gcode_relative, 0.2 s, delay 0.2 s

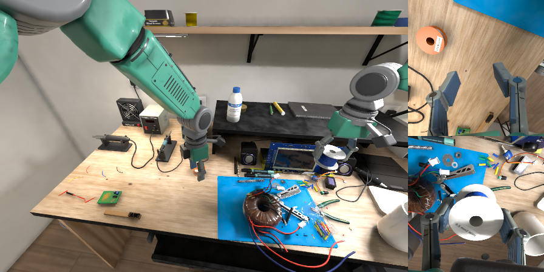R 510 -334 210, 0 0 -100, 0 -100 0, 62. L 497 69 110, 0 0 -100, -84 -55 0, 50. Base. Camera 131 6 531, 81 8 -59, 10 -99 0

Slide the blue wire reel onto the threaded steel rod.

T1 G91 G1 X0.0 Y0.0 Z0.0 A0.0 B0.0 C0.0 S52.2
T2 G91 G1 X14.2 Y-42.8 Z-6.3 A0.0 B-0.1 C-7.3 S49.7
